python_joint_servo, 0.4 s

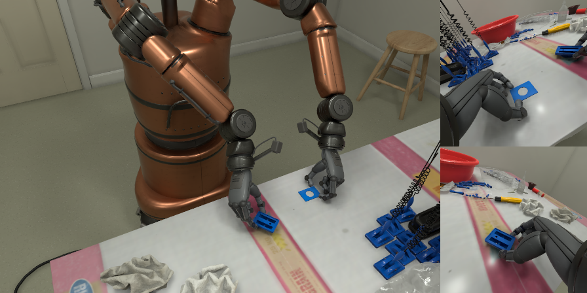R joints 4 81 20 67 56 -47 -22, 701 -62 19, 46 32 -83, 57 -82 0, 22, tips 12 14 105, 12 60 105, 5 37 60, -8 34 54. L joints 13 77 4 59 57 16 -61, 681 113 -1, 0 -53 -85, -100 0 0, 18, tips 14 -19 90, 14 -61 91, 5 -37 55, -8 -34 49. Torso joints 71. Camera 1110 -352 678, -67 32 -67, 43 90 0
right.servo_j([0.064, 1.408, 0.352, 1.166, 0.985, -0.816, -0.385])
right.gripper.move(0.022)
right.move_thumb(0.012, 0.014, 0.105)
right.move_index(0.012, 0.060, 0.105)
right.move_middle(0.005, 0.037, 0.060)
right.move_ring(-0.008, 0.034, 0.054)
left.servo_j([0.229, 1.341, 0.070, 1.033, 0.988, 0.282, -1.058])
left.gripper.move(0.018)
left.move_thumb(0.014, -0.019, 0.090)
left.move_index(0.014, -0.061, 0.091)
left.move_middle(0.005, -0.037, 0.055)
left.move_ring(-0.008, -0.034, 0.049)
torso.move(0.071)

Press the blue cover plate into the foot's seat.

right.servo_j([0.063, 1.394, 0.354, 1.182, 0.988, -0.817, -0.387])
right.gripper.move(0.007)
right.move_thumb(0.013, 0.025, 0.103)
right.move_index(0.013, 0.051, 0.103)
right.move_middle(0.005, 0.037, 0.056)
right.move_ring(-0.008, 0.034, 0.051)
left.servo_j([0.228, 1.323, 0.079, 1.058, 0.989, 0.268, -1.065])
left.gripper.move(0.015)
left.move_thumb(0.014, -0.020, 0.090)
left.move_index(0.014, -0.059, 0.090)
left.move_middle(0.005, -0.037, 0.056)
left.move_ring(-0.008, -0.035, 0.050)
